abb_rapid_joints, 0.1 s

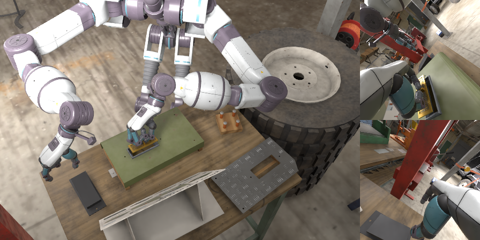R joints 125 32 -86 87 53 -100 94, 895 -162 147, 2 -2 -100, 72 -69 2, 49, tips 22 11 153, 22 105 155, 9 54 93. L joints 100 47 -64 128 42 -77 27, 702 83 105, 34 18 -92, -74 66 -15, 0, tips 24 -45 133, 28 -67 135, 9 -56 79. Torso joints 349. Base. Camera 1430 373 1255, -60 -12 -79, -19 98 0
T_ROB_R: MoveAbsJ [125.1,31.7,-85.5,86.7,53.1,-100.2,93.6], vmax, fine, tool0;
T_ROB_R: g_MoveTo 48.7;
T_ROB_R: Set_thumb [21.6,10.7,153.3];
T_ROB_R: Set_index [21.6,105.4,154.8];
T_ROB_R: Set_middle [8.6,54.2,92.8];
T_ROB_L: MoveAbsJ [99.8,46.9,-63.6,127.6,42.3,-77.3,27.2], vmax, fine, tool0;
T_ROB_L: g_MoveTo 0.0;
T_ROB_L: Set_thumb [24.2,-45.1,133.0];
T_ROB_L: Set_index [28.2,-66.9,135.2];
T_ROB_L: Set_middle [8.8,-55.9,78.9];
Set_torso [348.9];
Set_base [0.0,0.0,0.0];

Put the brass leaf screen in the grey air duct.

T_ROB_R: g_MoveTo 49.2;
T_ROB_R: Set_thumb [21.5,10.2,153.3];
T_ROB_R: Set_index [21.6,105.7,154.8];
T_ROB_R: Set_middle [7.9,54.2,93.0];
T_ROB_L: MoveAbsJ [98.7,47.0,-63.9,127.6,40.6,-76.5,27.5], vmax, fine, tool0;
T_ROB_L: Set_thumb [25.0,-49.3,130.9];
T_ROB_L: Set_index [28.7,-62.8,133.0];
T_ROB_L: Set_middle [8.8,-56.0,79.1];
